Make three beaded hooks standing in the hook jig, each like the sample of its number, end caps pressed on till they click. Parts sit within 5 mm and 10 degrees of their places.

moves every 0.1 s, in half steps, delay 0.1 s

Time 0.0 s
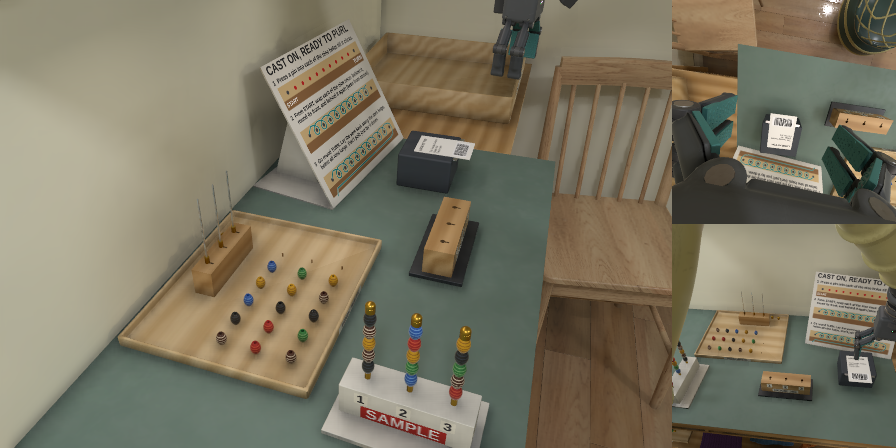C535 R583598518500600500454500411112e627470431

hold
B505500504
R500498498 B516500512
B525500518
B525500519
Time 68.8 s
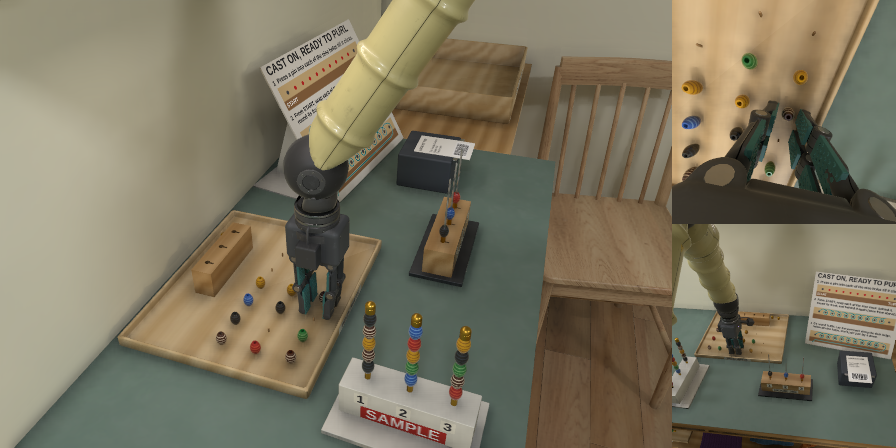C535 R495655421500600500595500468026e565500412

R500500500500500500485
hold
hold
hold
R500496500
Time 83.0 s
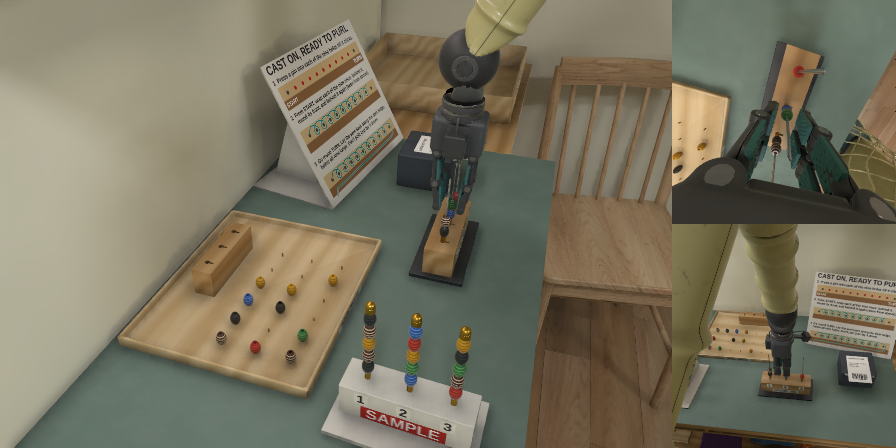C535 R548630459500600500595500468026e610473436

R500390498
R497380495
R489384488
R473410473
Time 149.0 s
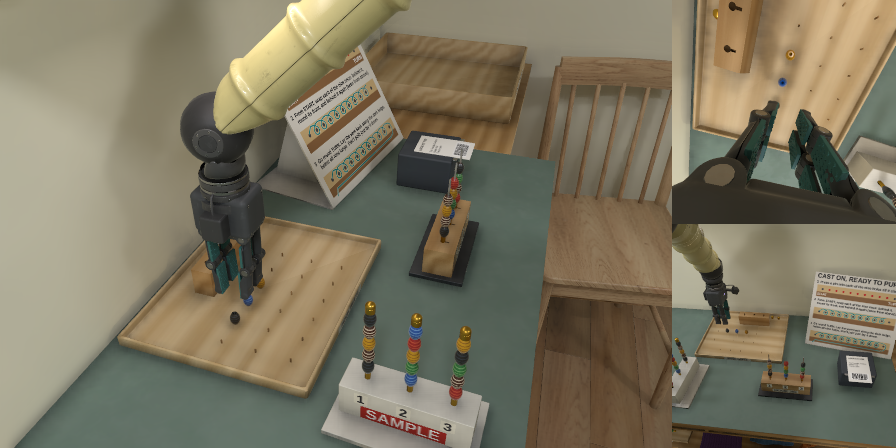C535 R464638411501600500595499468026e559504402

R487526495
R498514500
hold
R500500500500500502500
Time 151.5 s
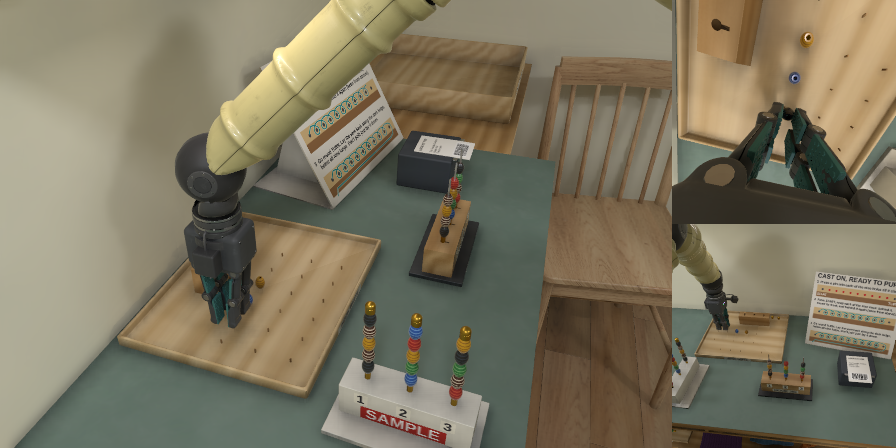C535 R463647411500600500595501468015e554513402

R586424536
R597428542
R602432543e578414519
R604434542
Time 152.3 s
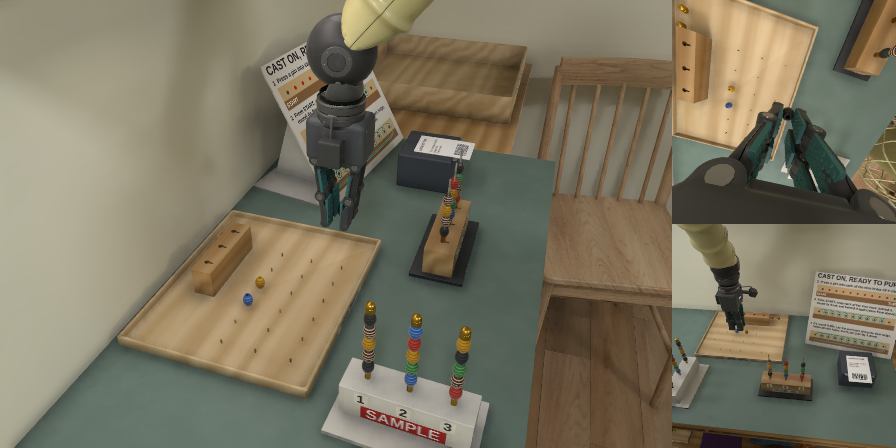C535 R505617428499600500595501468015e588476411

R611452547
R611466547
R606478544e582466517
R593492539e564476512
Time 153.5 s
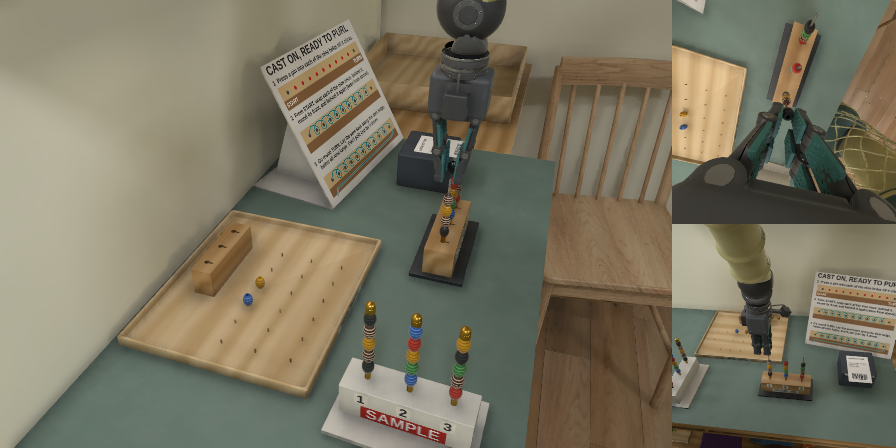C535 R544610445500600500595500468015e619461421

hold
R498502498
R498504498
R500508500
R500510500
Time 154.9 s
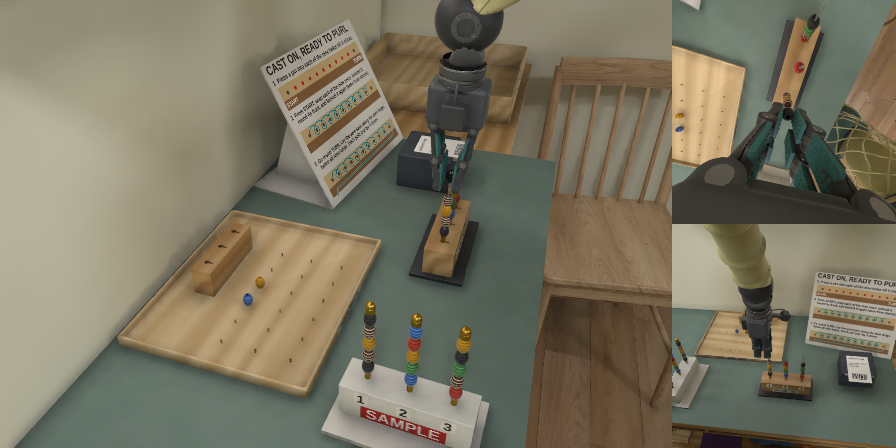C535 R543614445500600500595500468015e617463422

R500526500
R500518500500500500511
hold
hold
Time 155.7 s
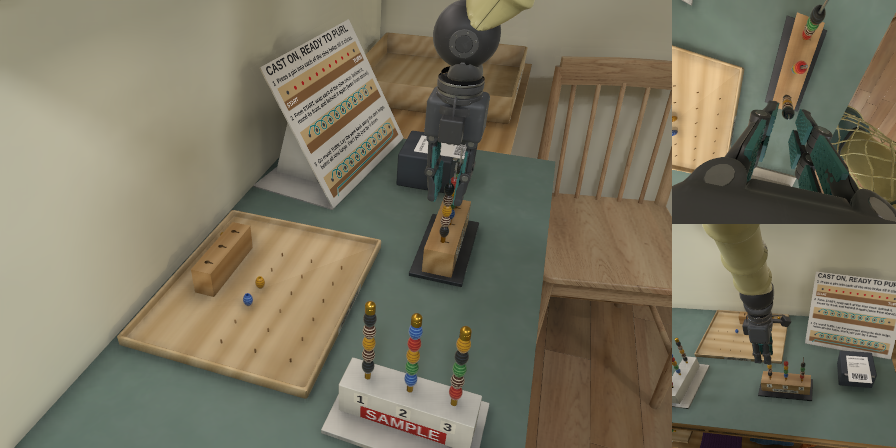C535 R544619445500600500595500468026e613465424

R500456498
R490440494
R475438491
R447462485e487496478
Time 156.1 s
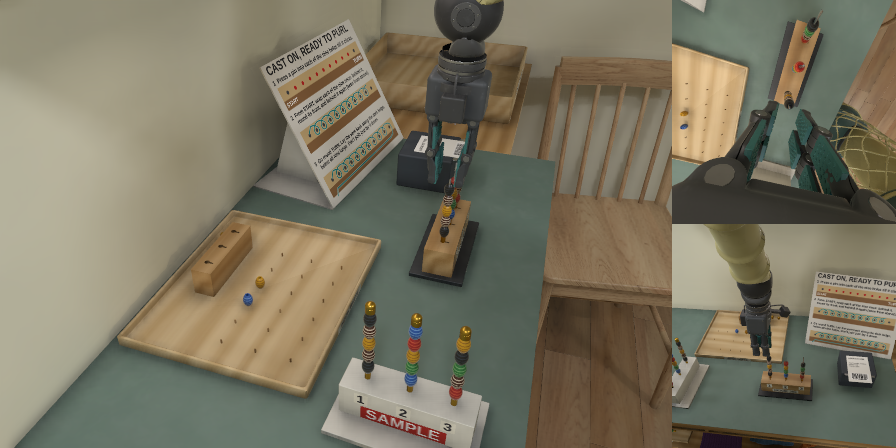C535 R542609444500600500595500468026e619462422

R421492477
R401524469
R392546465
R387556464
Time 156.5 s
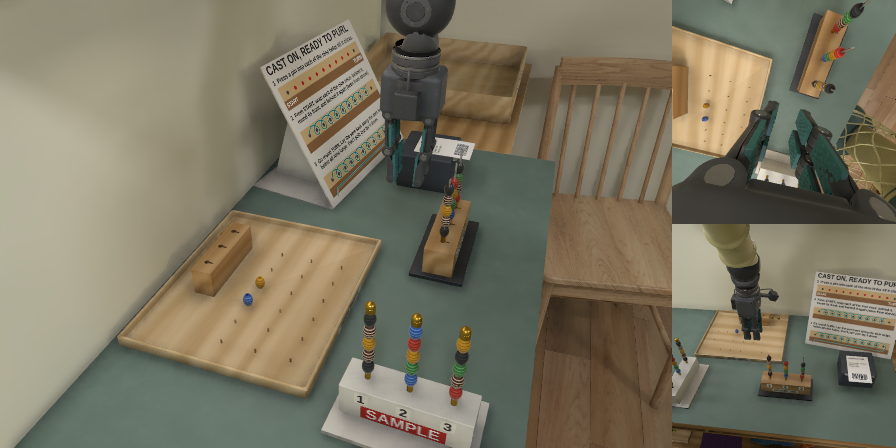C535 R524609438500600500595500468026e609465418

R388556466
R390558465
R389558463e407568478
R387558464
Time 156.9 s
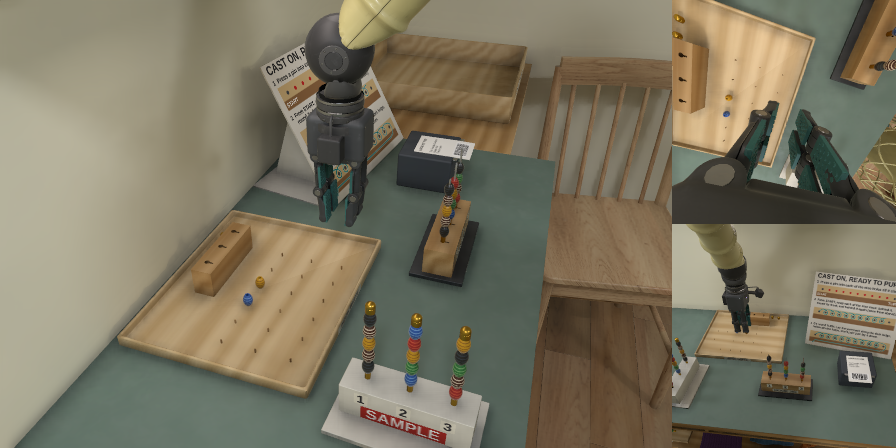C535 R500621431501600500595499468026e587478415

R390558465
R395556468
R403552470
R421546475
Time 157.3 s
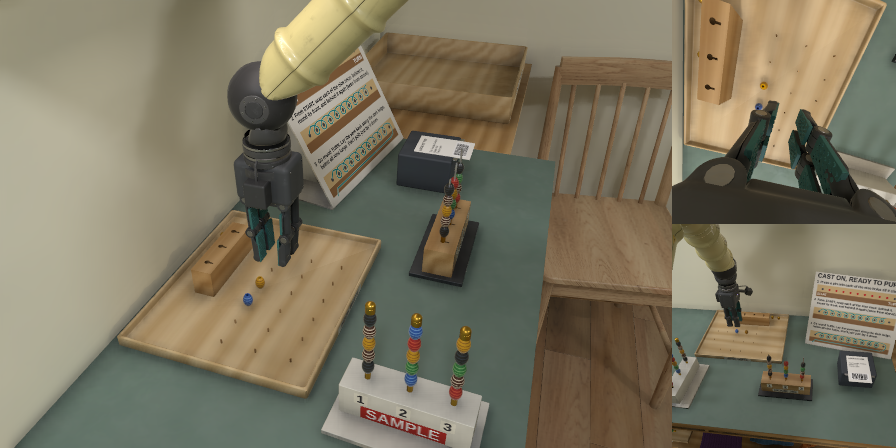C535 R476633424501600500595499468026e568495411

R442542480
R467534489
R487524497
R498512500
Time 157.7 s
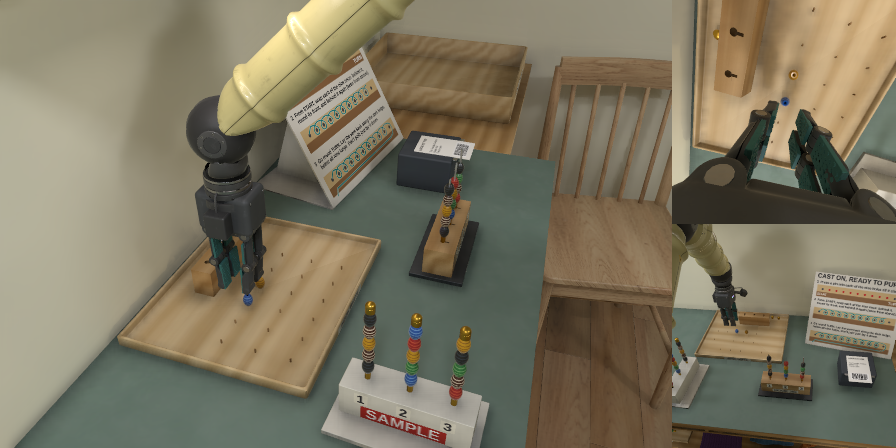C535 R465642420501600500595499468026e558508408

hold
hold
hold
R498516500
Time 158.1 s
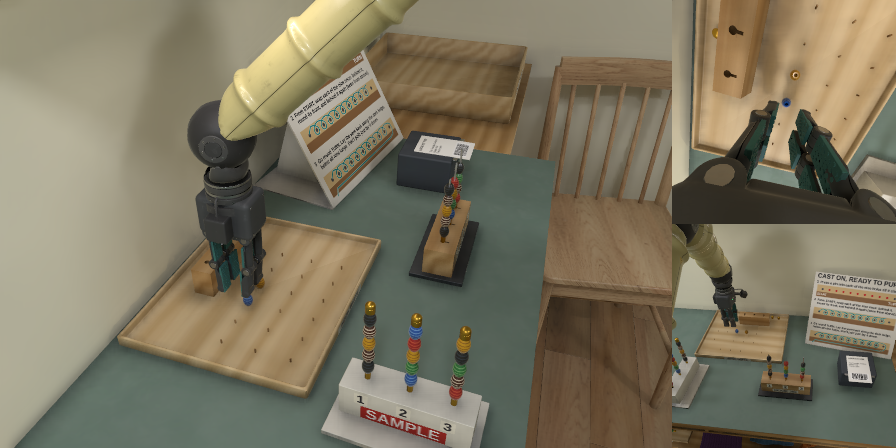C535 R465643420500600500595500468026e558509408

R498534500
R500548500
R500550500
R500538500
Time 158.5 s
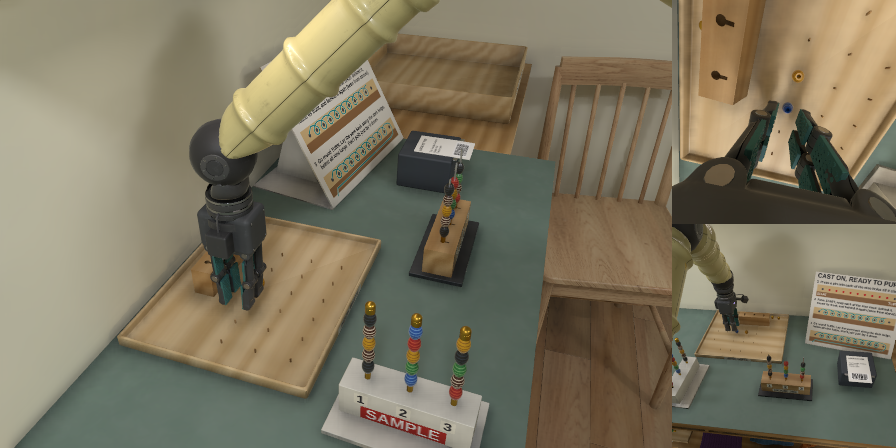C535 R465651420500600500595500468026e555513409

R500522500
R500510500
hold
hold
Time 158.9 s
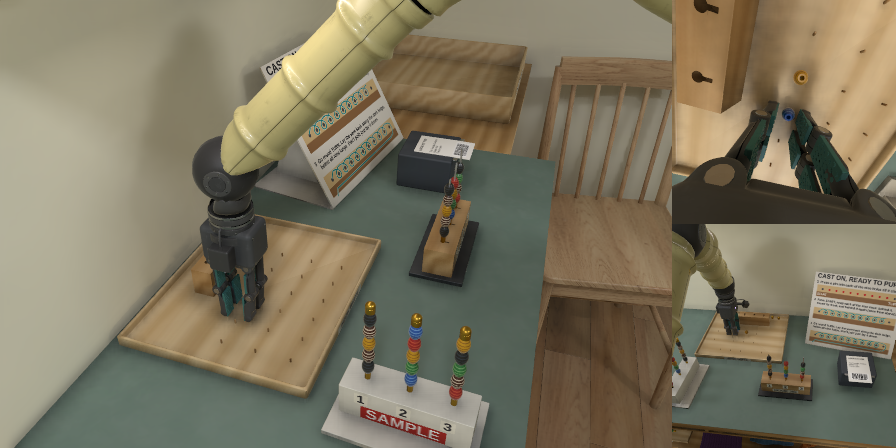C535 R465655420500600500595500468026e553517409

hold
R502498498500500500485
hold
R500500500
hold
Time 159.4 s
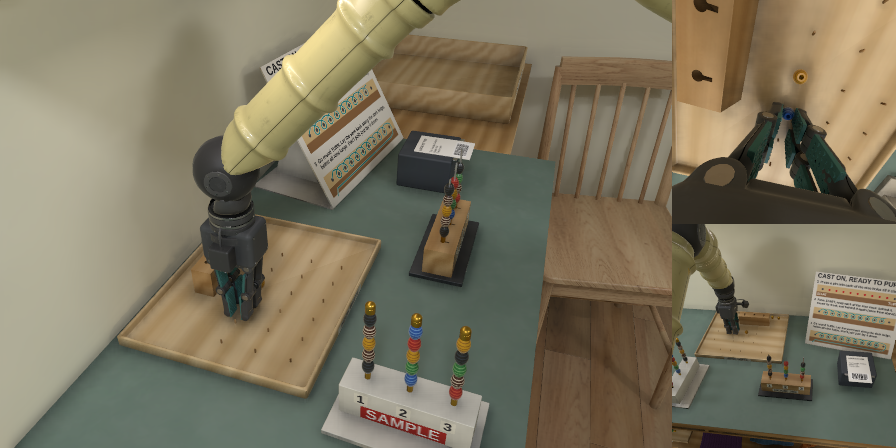C535 R465655420500600500595500468015e553517409

R500488500
R500468500500500500494
R513446505e521458495
R538430516e539434499
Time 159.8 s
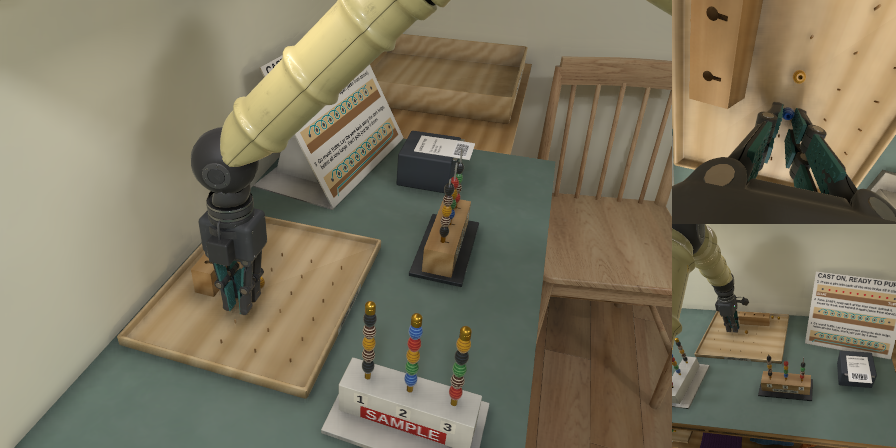C535 R465651420500600500595500468015e554515409

R566424528
R587424540
R598428546
R605432546
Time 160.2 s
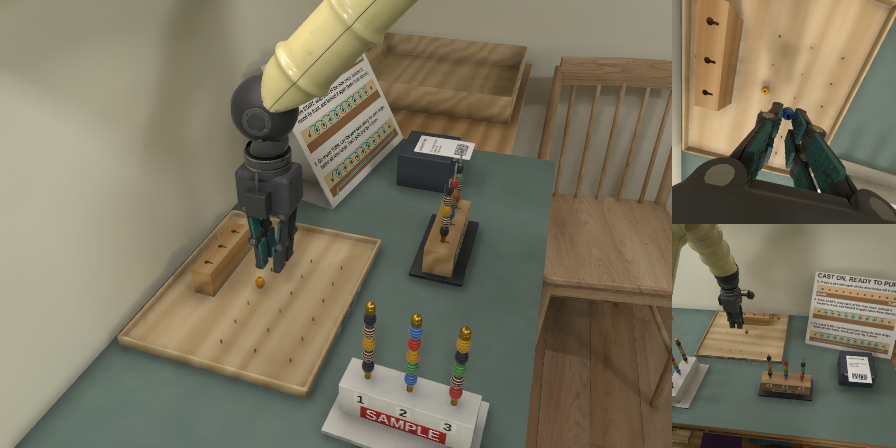C535 R480635427499600500595501468015e566498411

R607432546
R605432548
R605434548
R607438548
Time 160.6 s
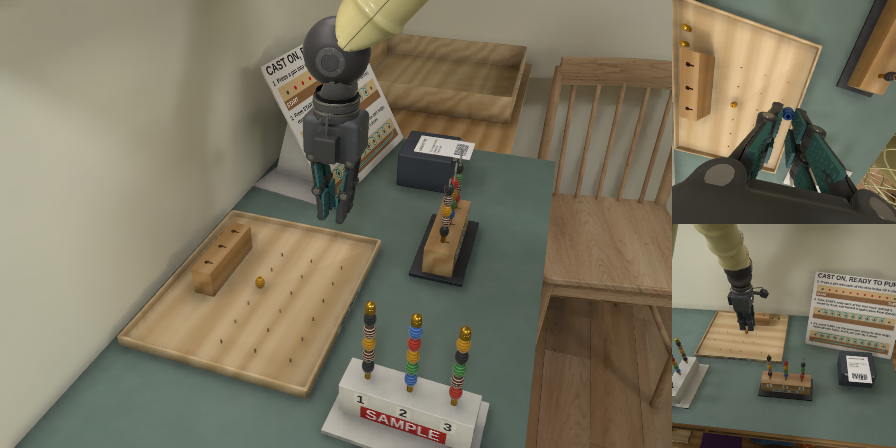C535 R503620437499600500595501468015e586480418

R609444549e596444517
R614452550e596450515
R611464549
R607478548
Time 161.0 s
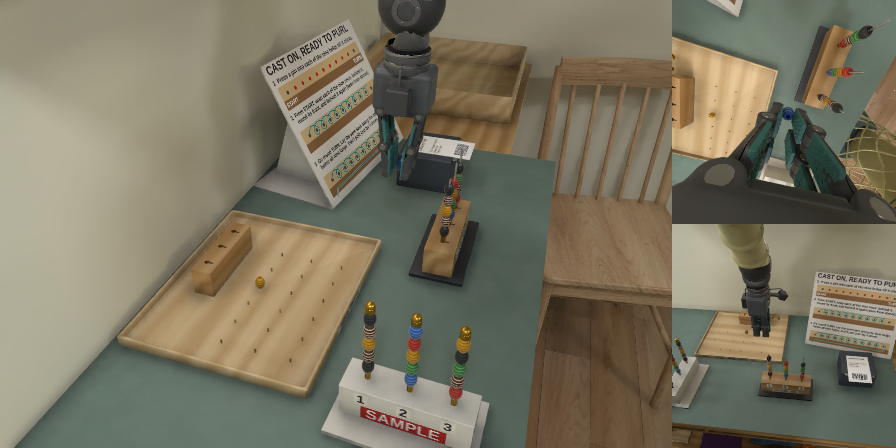C535 R527608448499600500595501468015e608467423

R596492544
R575502534
R550512524
R525518511
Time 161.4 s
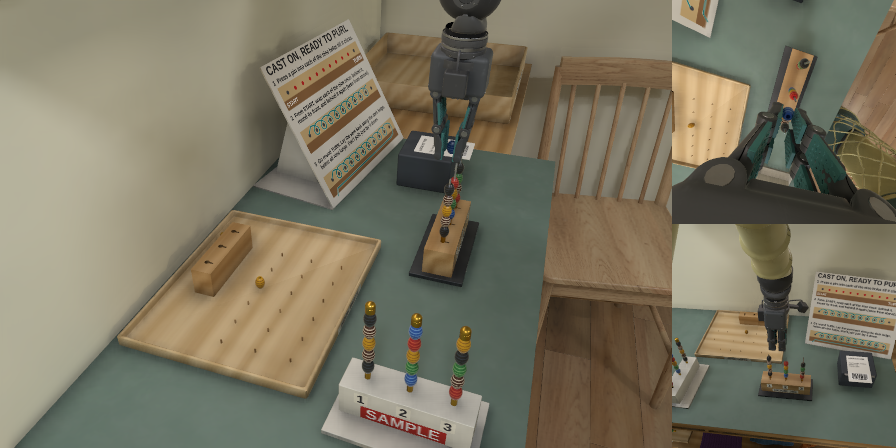C535 R546607457499600500595501468015e624462428

R509516504
R500508502
hold
hold
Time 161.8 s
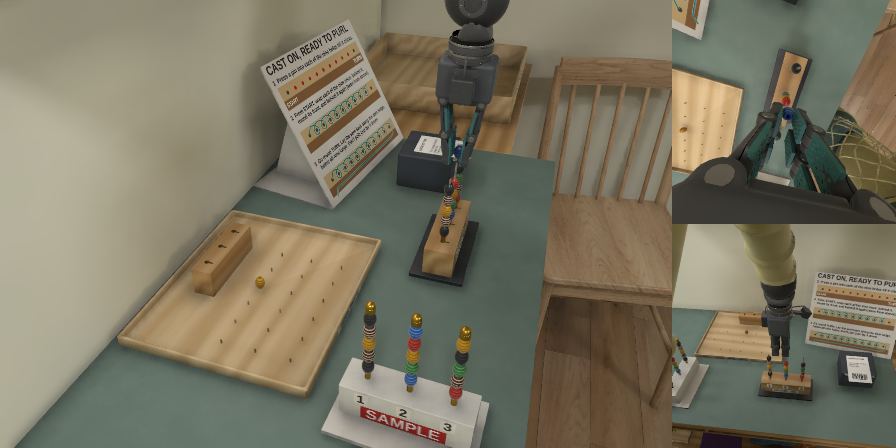C535 R548610458500600500595500468015e624463429

hold
R498502498
R498504498
R498506498
R500508498
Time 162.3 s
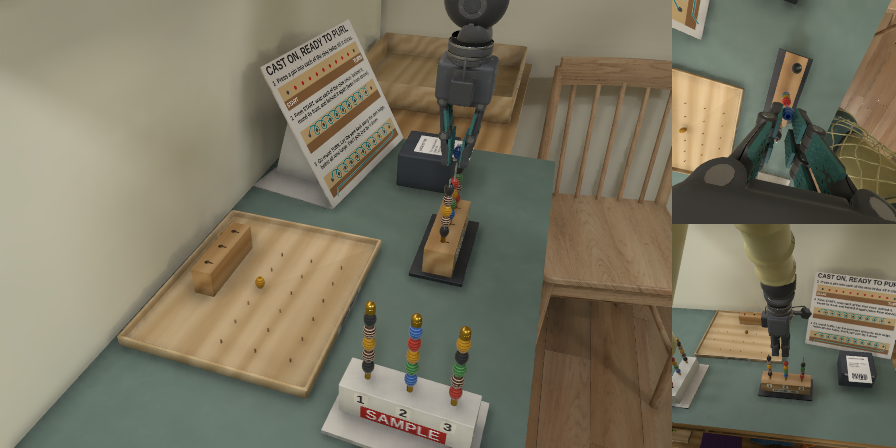C535 R548610458500600500595500468015e624463429

R500510500
R500510500
R500510500
R500508498
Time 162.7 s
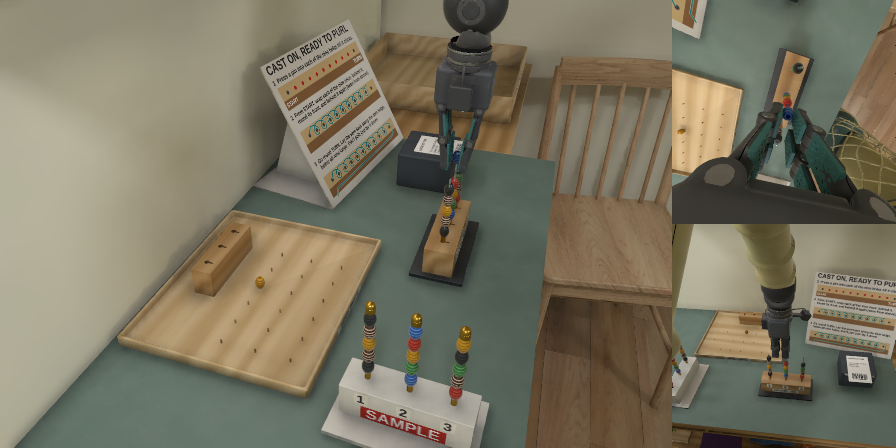C535 R548612458500600500595500468015e622464430

R500504498
hold
hold
R500514500
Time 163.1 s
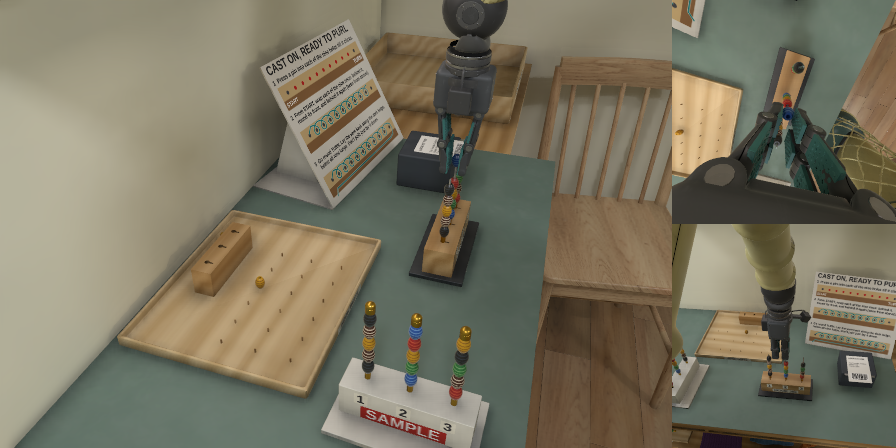C535 R548614458500600500595500468015e621464430

R500526500
R500526500
R502518500500500500511
R502510498
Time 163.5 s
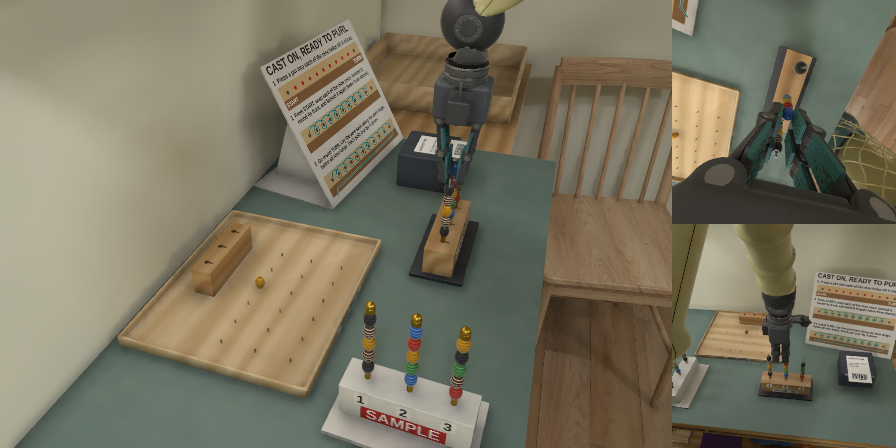C535 R548618458500600500595500468015e619466432

hold
hold
hold
hold
R502476500
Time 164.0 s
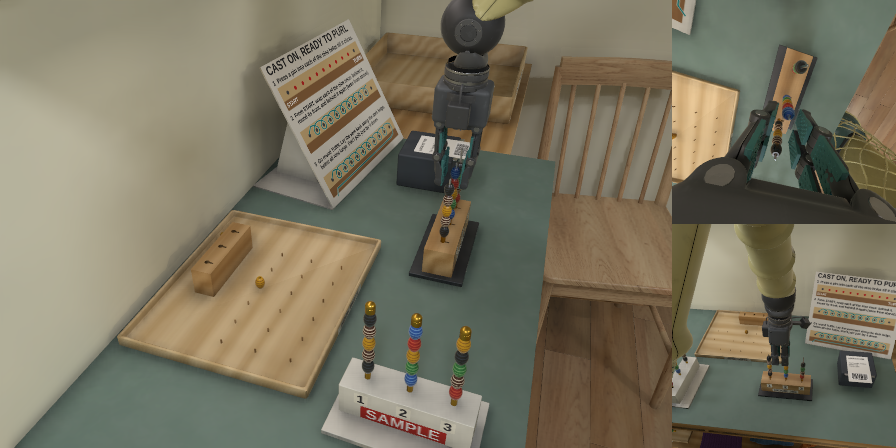C535 R548619458500600500595500468026e618467432

R500450498
R488426494e535474474
R473416490e527474467
R444436480
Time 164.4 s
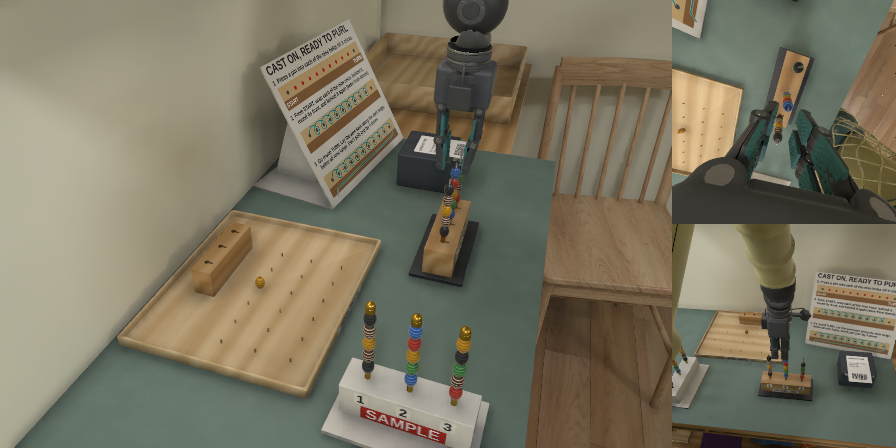C535 R547610457500600500595500468026e623463429

R418468471
R394502466
R381528461
R382548459
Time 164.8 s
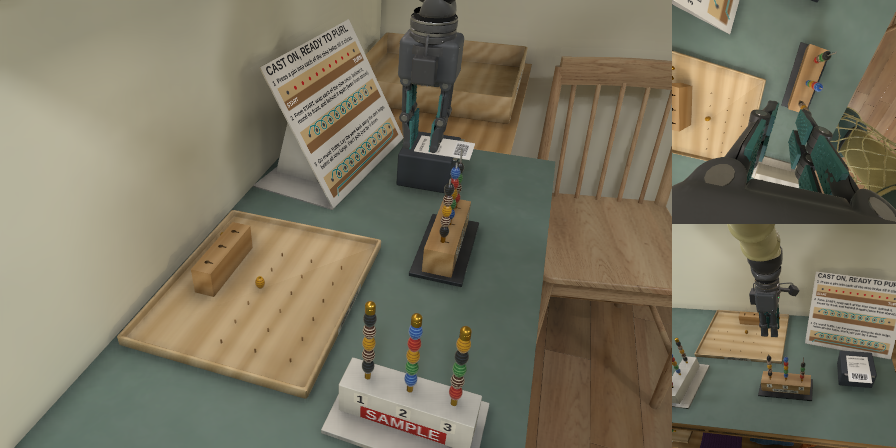C535 R530601452500600500595500468026e616464423

R387560462
R391568463
R391574463e398570482
R393576462
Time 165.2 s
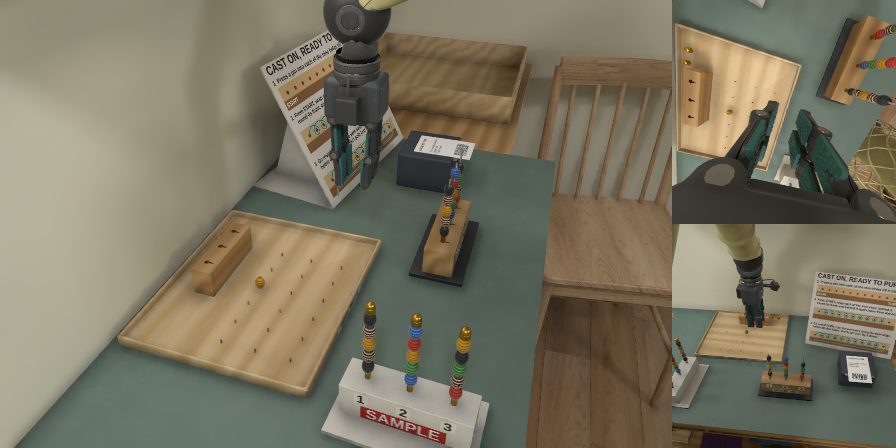C535 R505613443501600500595499468026e593476421

R393574462
R398572466
R407568470
R422560472
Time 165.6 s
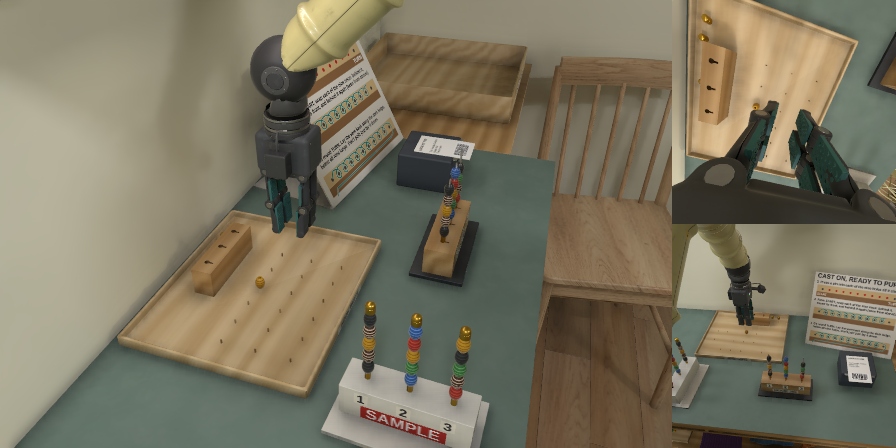C535 R482629435501600500595499468026e571494417

R442552480
R467540491
R487528499
R498514500
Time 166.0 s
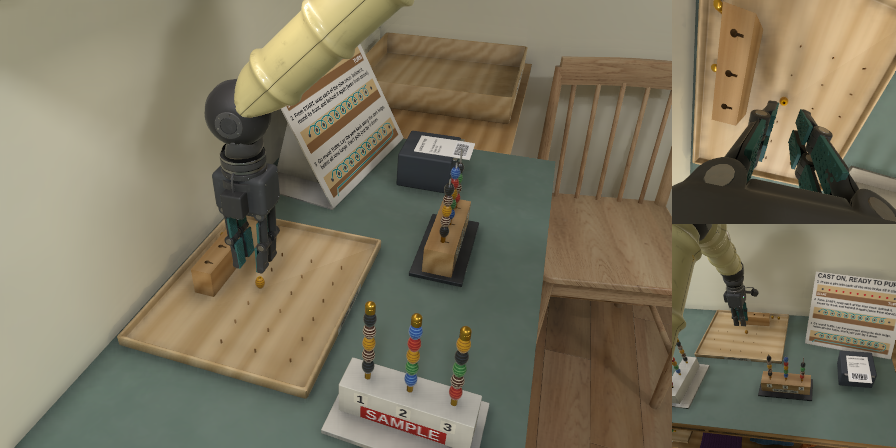C535 R469641430501600500595499468026e561507415

hold
hold
hold
R500518500
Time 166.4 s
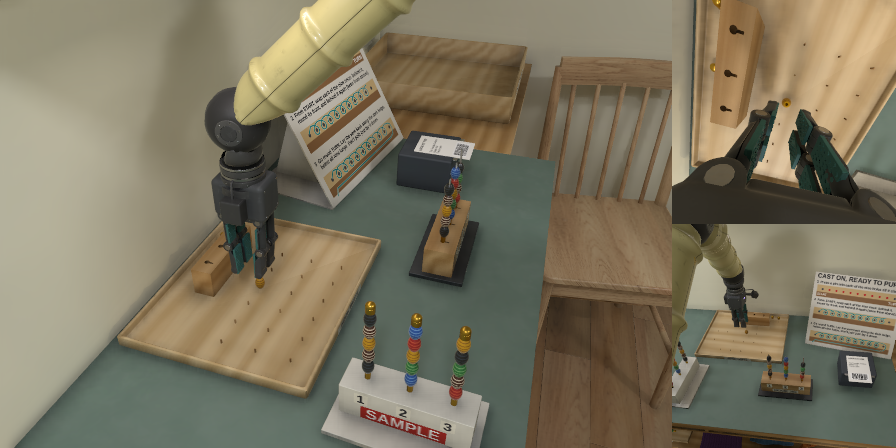C535 R468643430500600500595500468026e560508415

R500536500
R500548498
R498548500
R500538500
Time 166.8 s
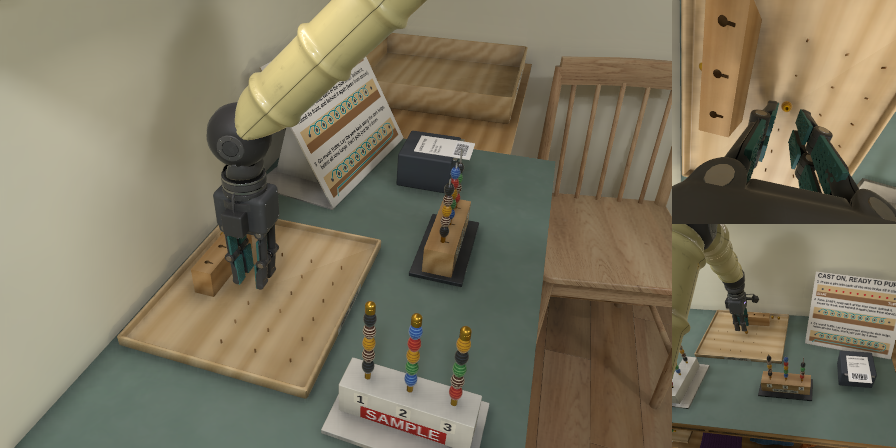C535 R468649430500600500595500468026e558512415

R500524500
hold
hold
hold
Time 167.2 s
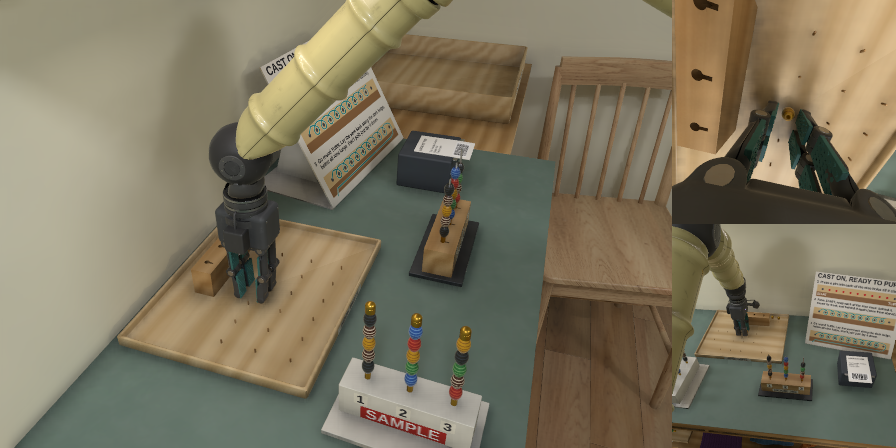C535 R468655431500600500595500468026e556516416

R502500498500500500484
hold
R500500500
hold
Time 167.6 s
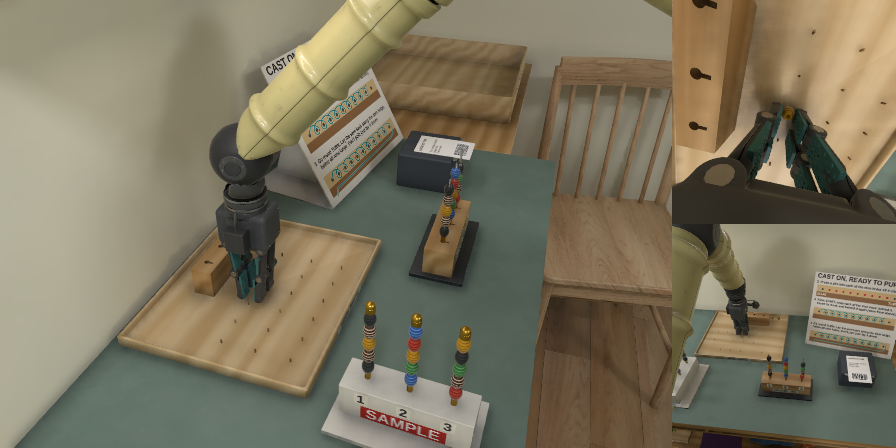C535 R468655430500600500595500468015e556516416

R500488500
R502466500500500500494
R516440507500500500504e525454494
R537420518
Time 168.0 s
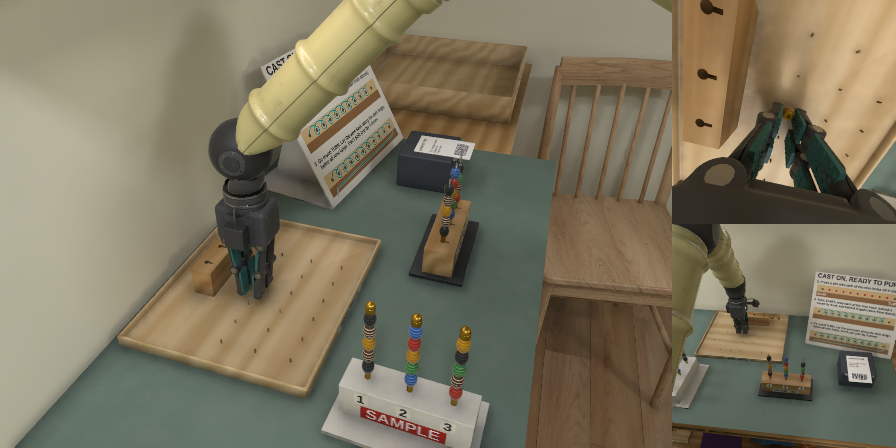C535 R468652430500600500595500468015e557514416

R561410527500500500500
R582410537
R594412543
R596414544
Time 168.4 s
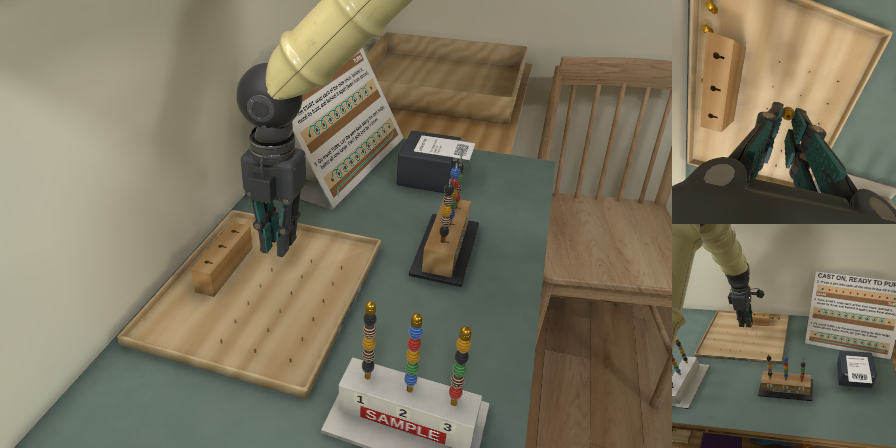C535 R481634436499600500595501468015e570496418

R596418546
R601424549
R607434550
R615448554e595444520
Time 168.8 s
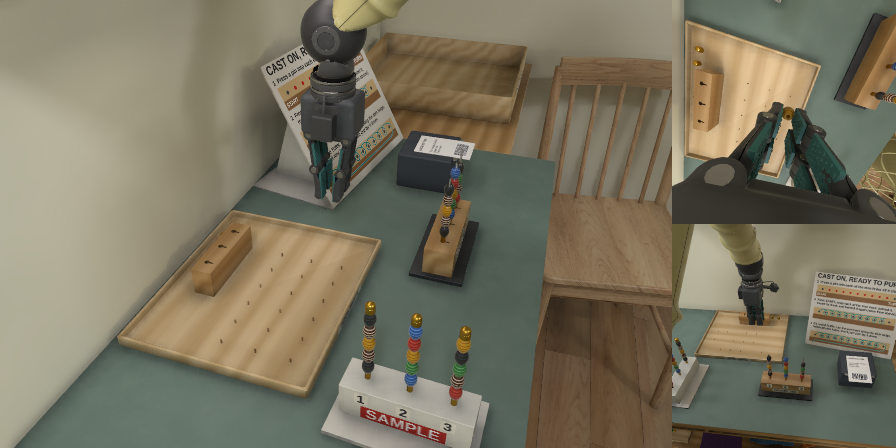C535 R502616446499600500595501468015e591479423

R617462556
R619476557
R619488555
R615494554
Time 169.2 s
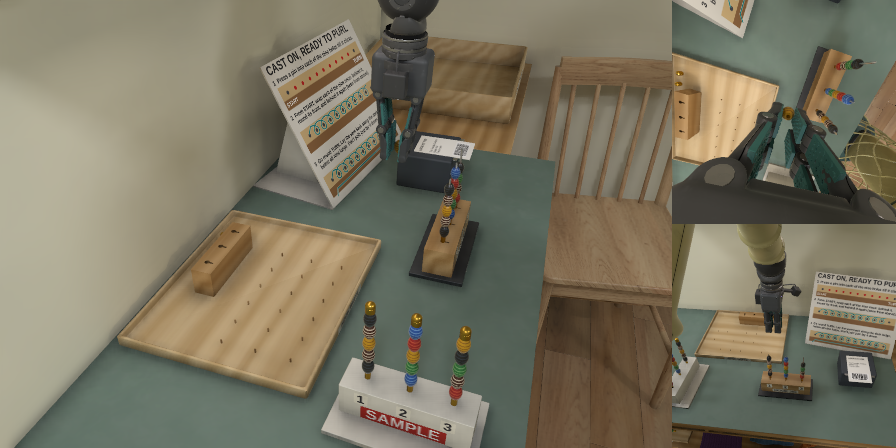C535 R528607458499600500595501468015e612468429

R599500548
R578506538
R553512525
R527518512
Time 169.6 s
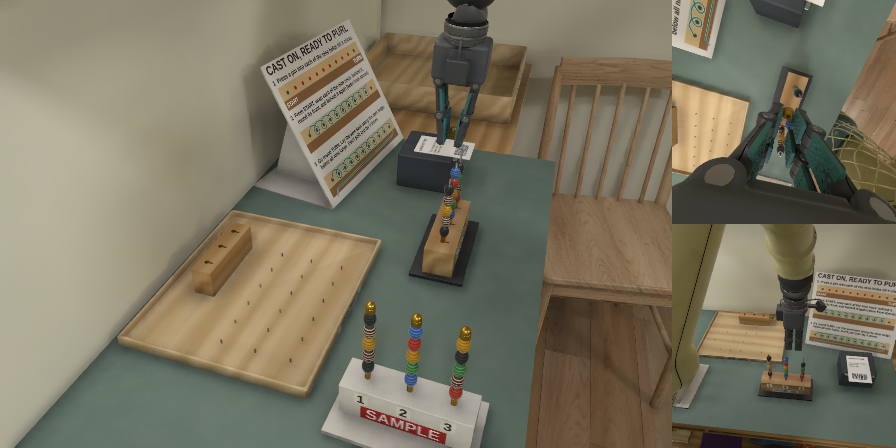C535 R549607469499600500595501468015e628464435

R511518504
hold
hold
hold
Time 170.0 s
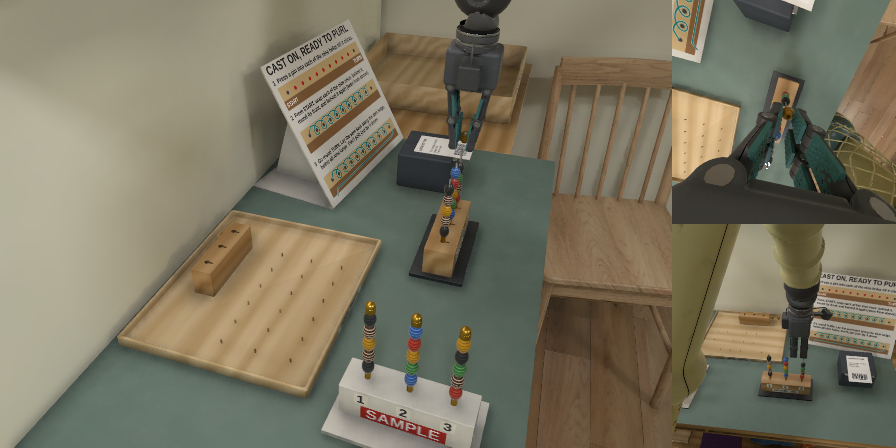C535 R553610471500600500595500468015e629465437

R498500498
R496502499
R498506500
R500508500
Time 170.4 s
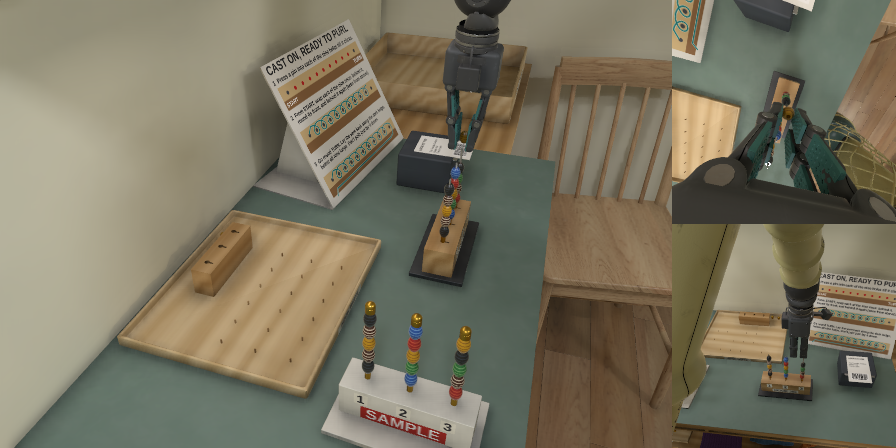C535 R553610471500600500595500468015e629465437

R500508500
R500508498
R500510498
R500510500
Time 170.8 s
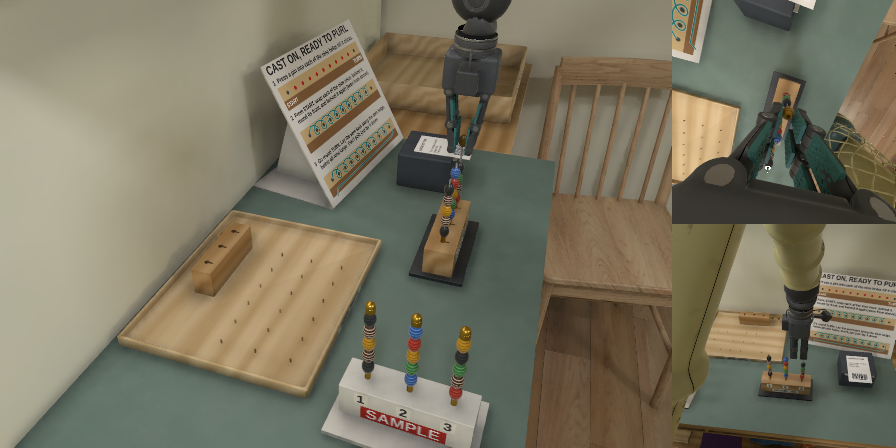C535 R553612471500600500595500468015e627466437

R500506500
hold
hold
R500514498e485504499
